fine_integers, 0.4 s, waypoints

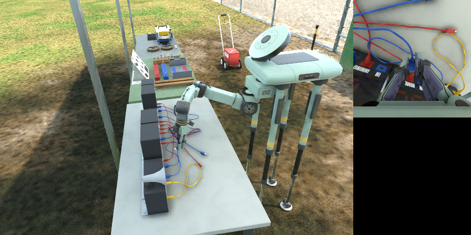R 740 255 931, 13 7 -99, -46 89 0, 15. Base. Camera 831 1346 1808, -7 -85 -53, -99 12 -7
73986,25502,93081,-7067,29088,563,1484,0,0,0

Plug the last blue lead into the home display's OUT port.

77501,25464,91331,-1323,29803,150,0,19,-5,4
